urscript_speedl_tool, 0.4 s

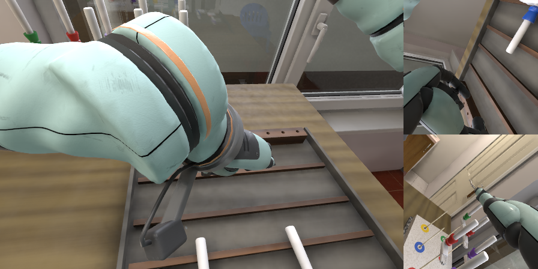R -84 86 359, -36 93 11, -91 -37 17, 25, tips 46 87 63, 22 121 81, 3 129 86. L 57 235 164, -7 93 37, -98 0 -19, 19, tips 13 -17 90, 14 -62 91, 6 -36 63. Base. Head -9 23. Camera 376, 4 71 70, 100 -6 0

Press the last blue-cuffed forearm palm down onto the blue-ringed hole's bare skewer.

speedl(in_tool([0.000, -0.001, 0.000, 0.00, 0.00, 0.00]), a=5) # right
rq_move(176) # right
set_thumb([0.000, 0.000, 0.000]) # right
set_index([0.000, 0.000, 0.000]) # right
set_middle([0.000, 0.000, 0.000]) # right
speedl(in_tool([0.043, -0.035, -0.007, 0.01, 0.18, 0.02]), a=5) # left
rq_move(193) # left
set_thumb([0.000, 0.000, 0.000]) # left
set_index([0.000, 0.000, 0.000]) # left
set_middle([0.000, 0.000, 0.000]) # left
set_base([0.000, 0.000, 0.000])
set_head([0.00, 0.00])
